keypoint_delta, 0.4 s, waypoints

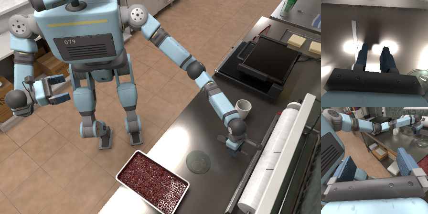R -398 645 585, 90 7 43, 42 5 -90, 94. L 365 971 456, 18 97 -18, -70 0 -71, 30. Camera 1023, 0 80 60, 100 0 0

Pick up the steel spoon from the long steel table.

R500500499 L524518532516498502502498502
